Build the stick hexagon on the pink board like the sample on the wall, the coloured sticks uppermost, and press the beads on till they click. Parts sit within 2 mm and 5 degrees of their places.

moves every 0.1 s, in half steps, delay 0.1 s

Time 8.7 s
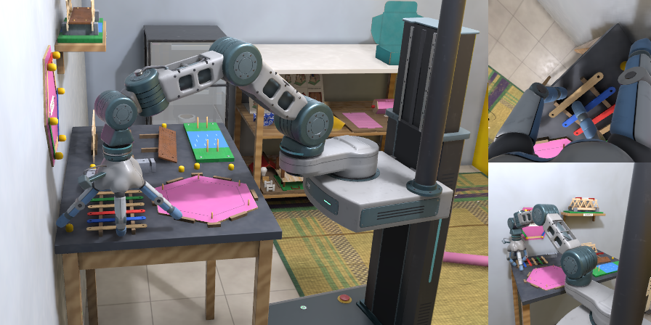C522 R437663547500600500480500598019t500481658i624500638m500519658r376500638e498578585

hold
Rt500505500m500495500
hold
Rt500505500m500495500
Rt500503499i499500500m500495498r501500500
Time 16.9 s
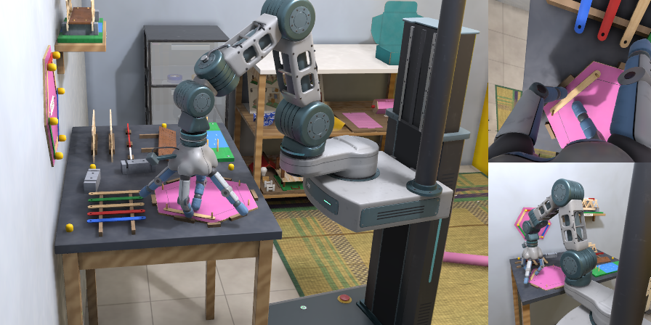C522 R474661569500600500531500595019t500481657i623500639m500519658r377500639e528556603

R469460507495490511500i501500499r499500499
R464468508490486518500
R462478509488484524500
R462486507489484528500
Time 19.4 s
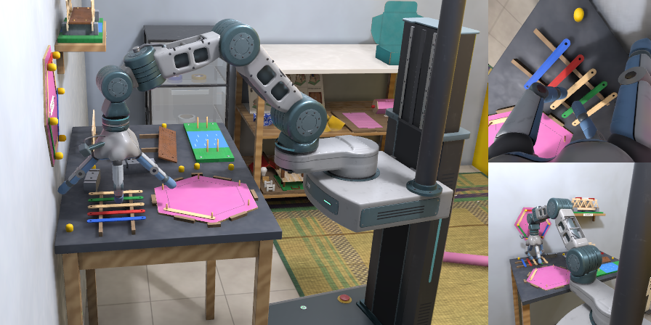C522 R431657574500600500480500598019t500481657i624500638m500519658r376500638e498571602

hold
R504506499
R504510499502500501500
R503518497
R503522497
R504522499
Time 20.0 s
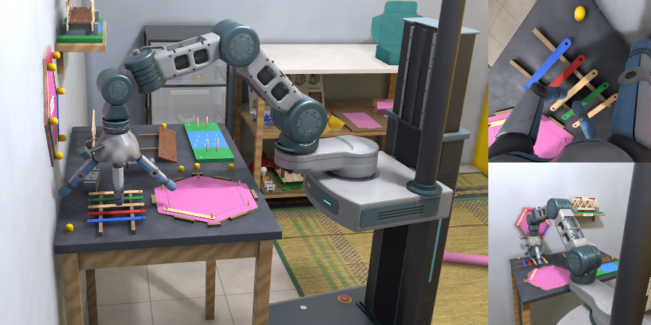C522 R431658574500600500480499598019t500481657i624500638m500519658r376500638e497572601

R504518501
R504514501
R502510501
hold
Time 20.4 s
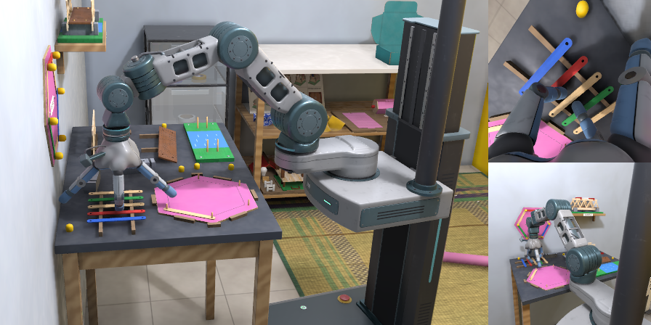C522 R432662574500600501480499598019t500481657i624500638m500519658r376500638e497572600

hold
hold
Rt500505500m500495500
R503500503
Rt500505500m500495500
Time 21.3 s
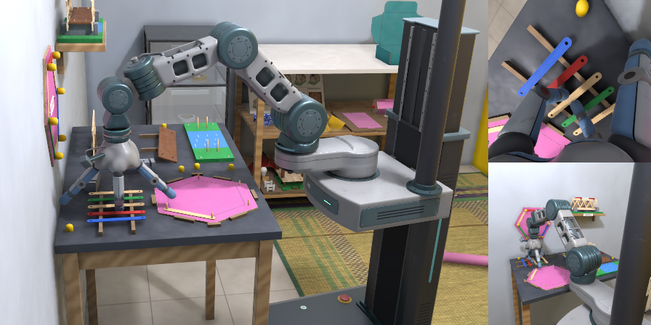C522 R431663574500600501480499598010t500485658i622500640m500515657r378500640e496572600

Ri496500503r504500503
Ri494500505r506500505
Ri494500505r506500505
R506492502
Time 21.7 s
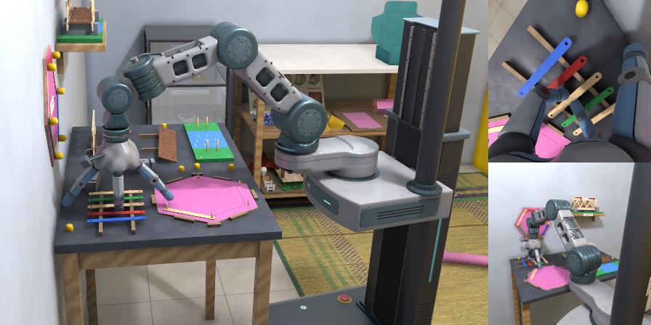C522 R431663574500600501480499598010t500486657i616500645m500515657r384500645e496573600

R507480504i499500501r501500501
R515464507499494502500
R524454510498488506500i502500498r498500498
R536452513496482513500i503500498r497500498
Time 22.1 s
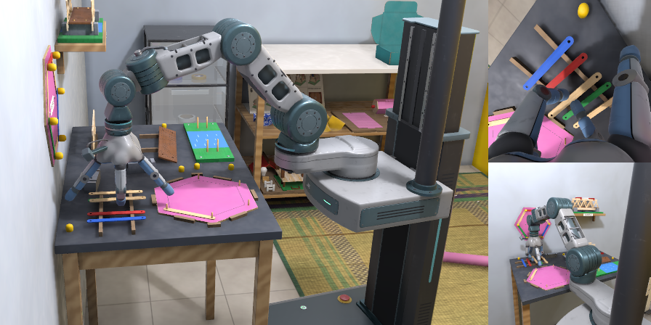C522 R433657575499600500477500597010t500486657i614500647m500515657r386500647e498570601

R543462516494478519500
R547474517493476523500i499500501r501500501
R549482517492476525500i499500500r501500500
R551486518494476527500i501500499r499500499
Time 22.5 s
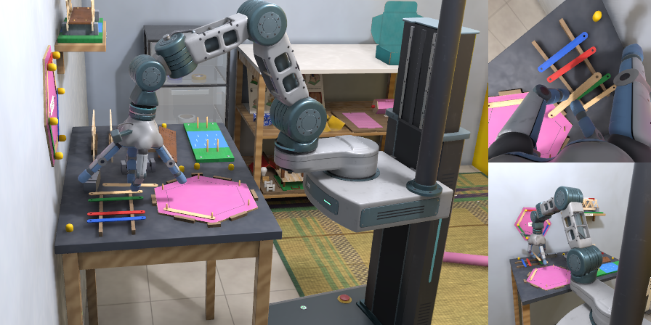C522 R441650577485599495462499593010t500486657i616500645m500515657r384500645e513560608

R552490520496474526500i501500499r499500499
R554494521499472523500i497500502m500495498r503500502e558484541
R556498524503470518500e551492539
R557500524507466511500e542496532
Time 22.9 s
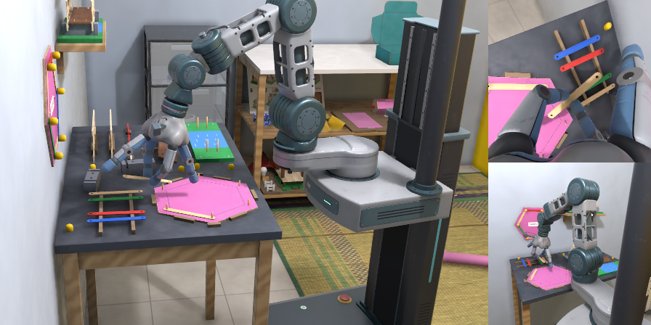C522 R451648581469594488446493584010t500486657i615500646m500515657r385500646e530554617

R559500520511466505500e534498525
R557500520514466502500
R556500522515466500500
R557502520513464500500
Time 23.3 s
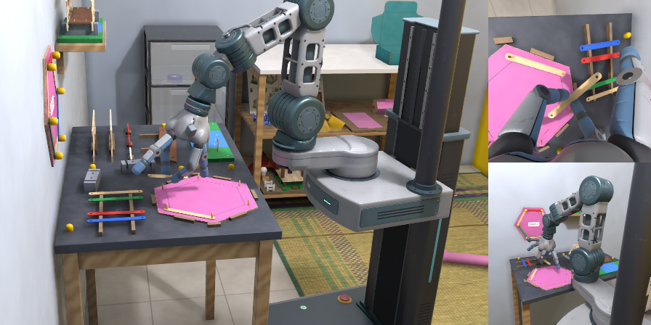C522 R463648585467594487427484567010t500486657i612500647m500515658r388500647e541553625

R556500522513464500500
R556500522513464500500
R554500521513466500500
R553502519513468500500
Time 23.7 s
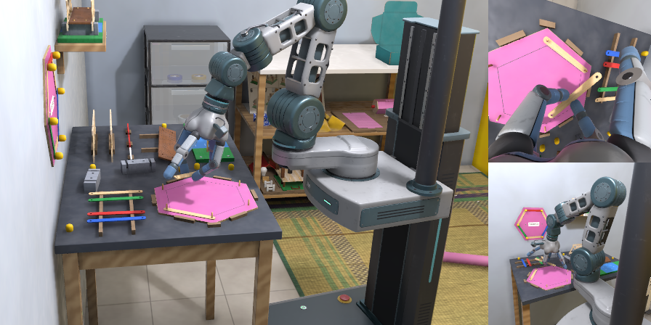C522 R474648590470595488413478544010t500486657i612500647m500515658r388500647e550555632

R551502518511468499500e508508536
R549502517511470497500e483502553
R548502519513470492500e471496547
R550504520515470486500e469490526
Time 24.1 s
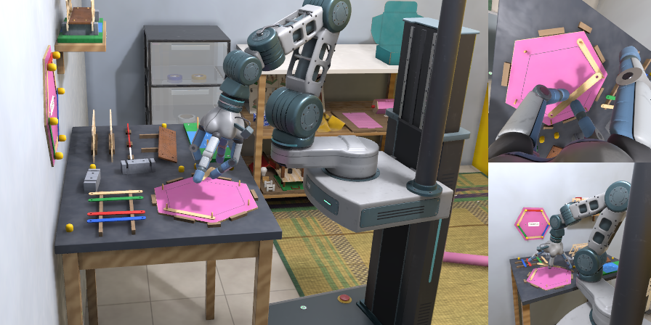C522 R484648593474596489405476521010t500486657i612500647m500515658r388500647e555558642

R550508515514472481500e470488508
R545510516512474481500e468486496
R541512515512476481500e468486490
R540516514510478480500e466486487
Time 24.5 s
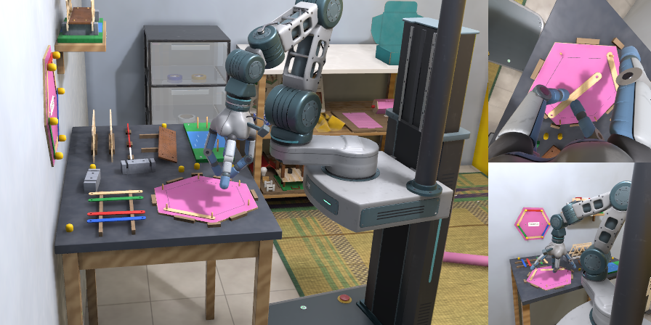C522 R494650597487599495401487499010t500486657i612500647m500515658r388500647e551557649

R538522514509480484500e469488486
R538528514506480487500e471490487
R532532510503482490500e473490487
R524534510502488494500e473492485
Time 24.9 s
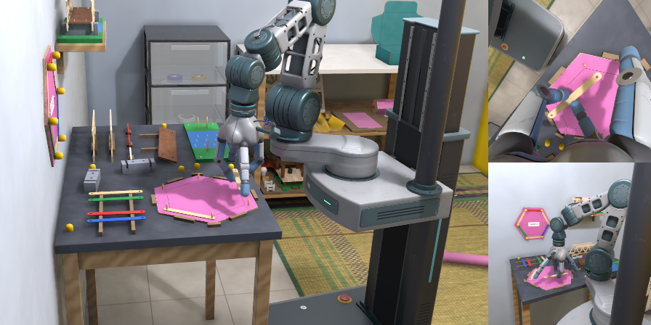C522 R502654599498600499401498484010t500486657i612500647m500515658r388500647e546555649

R517528505501494498500e477494487
R511520504
hold
R504504501
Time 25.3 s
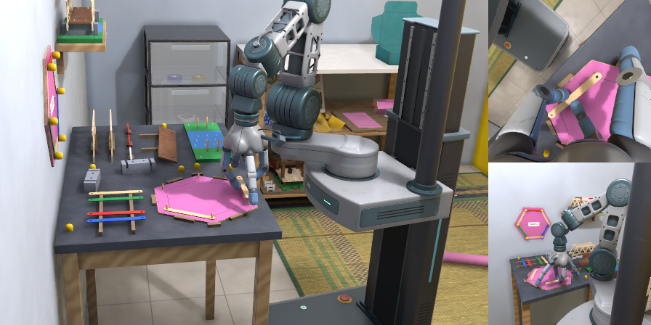C522 R504660600500600500402500480010t500486657i612500647m500515658r388500647e543554649

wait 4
R502500501
hold
hold
R503498499496498499500
R503494497494496498500
hold
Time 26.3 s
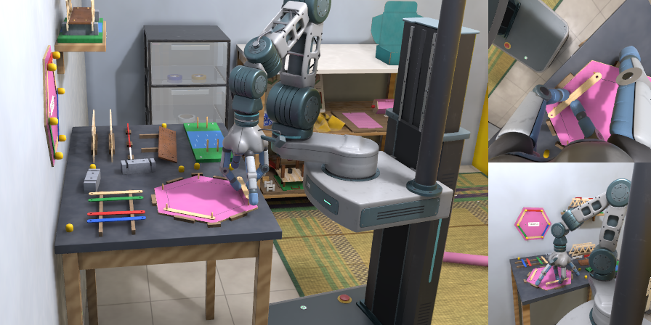C522 R505659600500600499402500480010t500486657i612500647m500515658r388500647e543554649

hold
hold
R504500501
hold
hold
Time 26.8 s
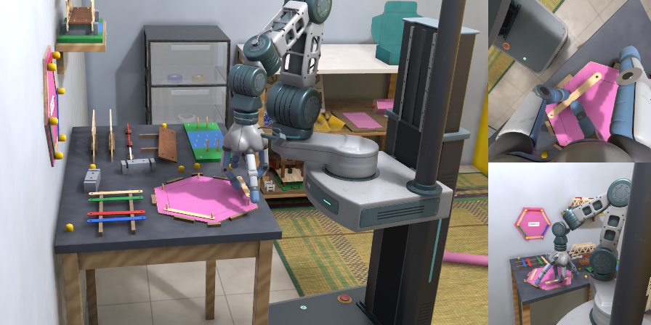C522 R505659600501600497402500479010t500486657i612500647m500515658r388500647e544554650

hold
R502504501
R502506501502502501500e481496488
R502508501e479496487
R504508501e483498486
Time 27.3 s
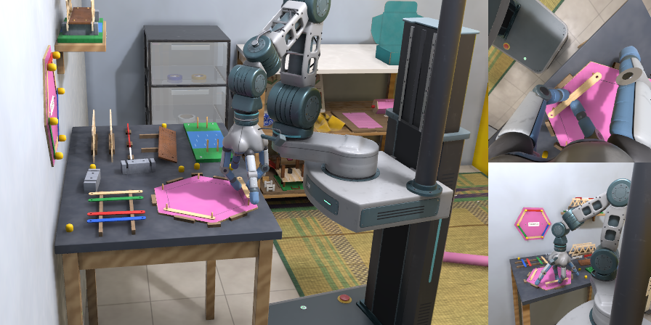C522 R505659600501600498402500479010t500486657i612500647m500515658r388500647e543554650

R503508499e485498487
R502508501
R502508501
R504508501
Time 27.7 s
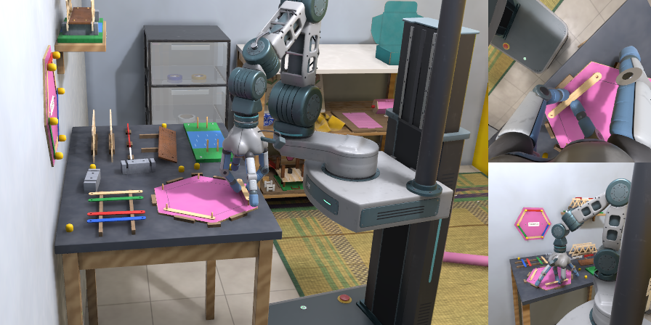C522 R505661600501600498402500480010t500486657i612500647m500515658r388500647e541554649

R504506501
hold
hold
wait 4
Rt500502499m500497499
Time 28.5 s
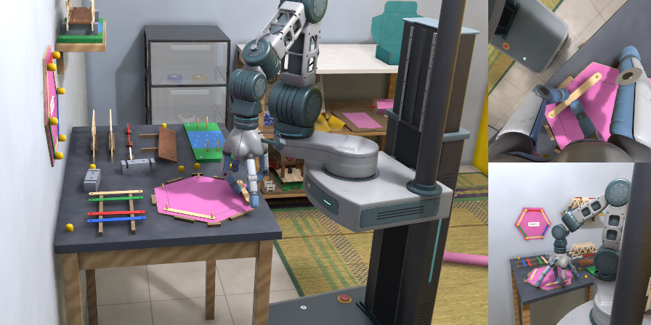C522 R505662600501600498402500479010t500486657i612500647m500515658r388500647e541554649

Rt500501500m500501500
Rt500498500m500502500
Rt500495500m500504500
Rt500496500
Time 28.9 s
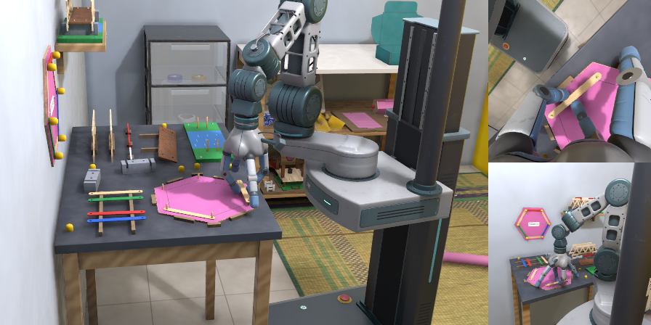C522 R505662600501600498402500479013t500485657i612500647m500517658r388500647e541554649

Rt500497500i503500498r497500498
Ri507500495r493500495
Ri509500493r491500493
Ri508500494r492500494
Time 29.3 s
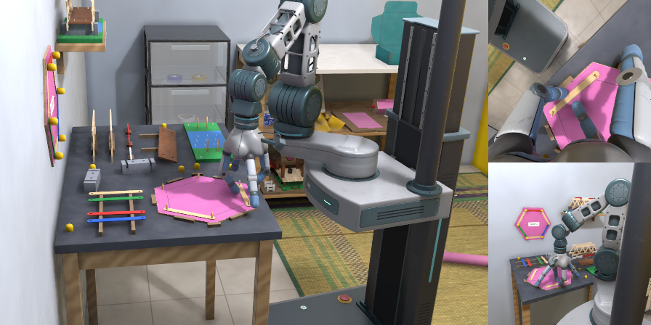C522 R505662600501600498402500479019t500481657i617500644m500519658r383500644e541554649

Ri505500495r495500495
hold
Ri502500498r498500498
hold
R502498501
R498486499
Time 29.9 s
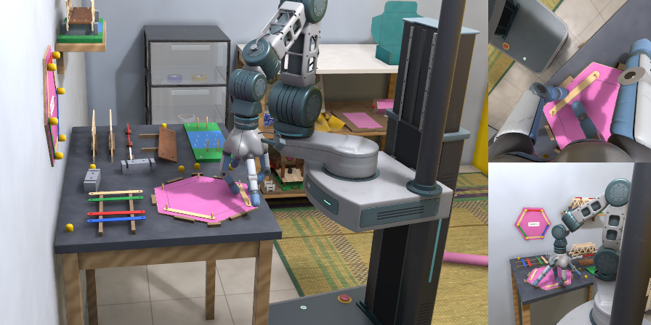C522 R505662600501600498402500479019t500481657i623500639m500519658r377500639e541554649

R494470500499502502500
R484458499499510504500e499500510
R471452497498520508500
R461460498494526513500
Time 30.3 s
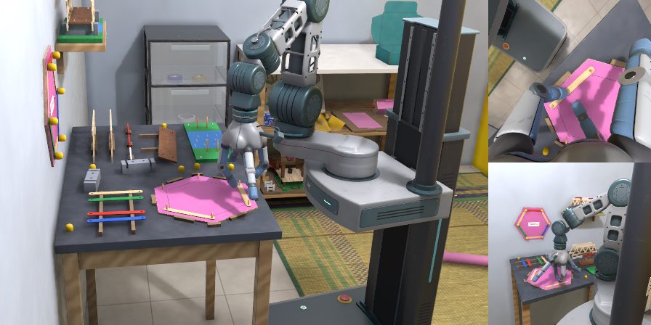C522 R503656600499600498402499482019t500481657i624500639m500519658r376500639e542554651

R456470495491528516500
R453480496490528520500
R453488496489528522500
R455494496488530519500
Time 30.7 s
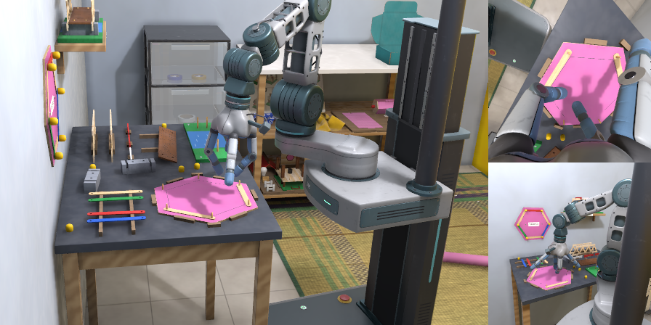C522 R493649599488599493401488502019t500481657i624500639m500519658r376500639e544554654

R453496496486530517500
R451498495488532513500
R449500495489534509500
R449500495490536505500
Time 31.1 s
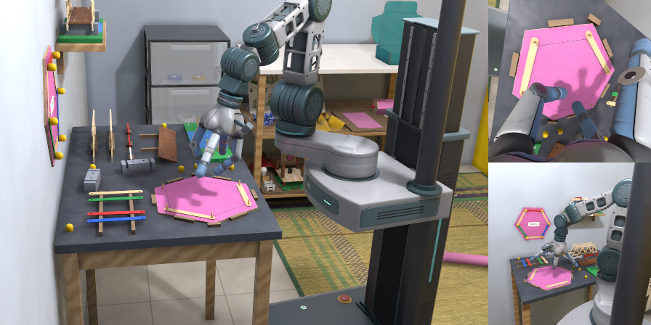C522 R482648598475596489406478525019t500481657i624500639m500519658r376500639e544554654

R449500495489536501500
R447502494489534501500
R447502494489534501500
R449500495487534500500
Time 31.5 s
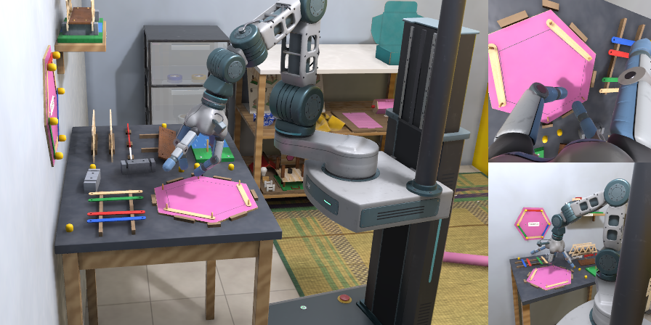C522 R471648597471595489416480550019t500481657i624500639m500519658r376500639e540554648

R449500495487536500500
R447500494487536500500
R448502492489534501500
R447502494490534497500
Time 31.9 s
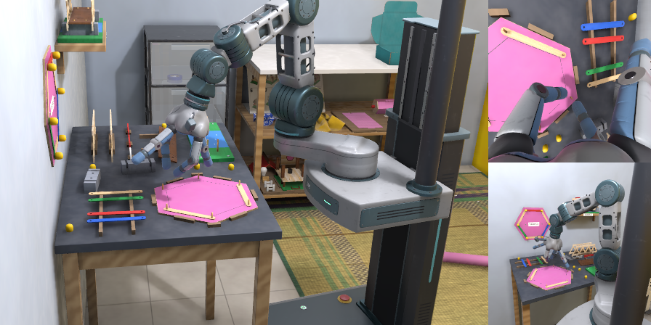C522 R459648595468594489432485571019t500481657i624500639m500519658r376500639e533554643

R447502494492534491500
R447502494497532484500
R450502493498528479500
R452504493501524477500
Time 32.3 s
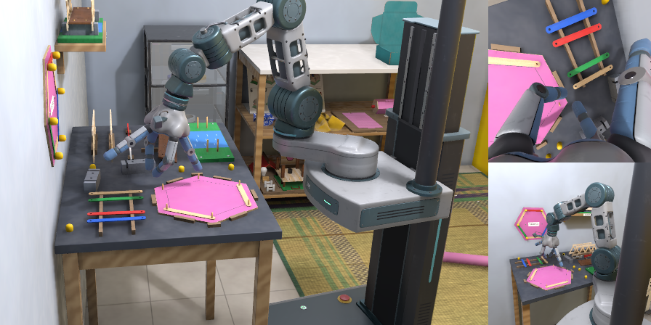C522 R448648594472596492450493586019t500481657i624500639m500519658r376500639e524556636

R455506496503522478500
R460508494505520478500
R461510496504520480500
R463514497503518482500
